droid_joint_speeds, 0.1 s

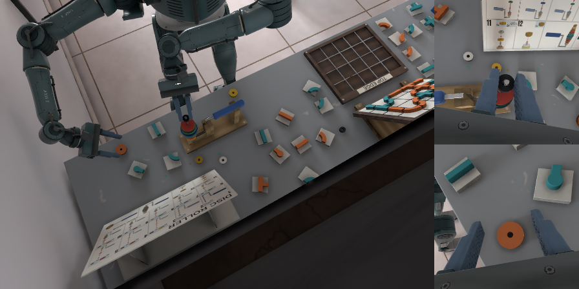R joints 85 69 -101 73 -40 70 -91, 492 -369 51, 11 70 -71, 99 -17 -1, 60. L joints 110 -2 -99 90 -115 83 96, 509 -104 207, 70 -1 -71, -1 -100 1, 19. Torso joints 295. Base. Camera 897 -70 981, -34 5 -94, 21 98 -2

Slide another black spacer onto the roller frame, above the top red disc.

[-0.14, -0.02, 0.00, 0.00, 0.03, -0.11, -0.10, 0.45, -0.13, -0.04, -0.13, 0.06, -0.15, -0.06, 0.16, 0.91, 0.000, 0.000, 0.000, 0.00]
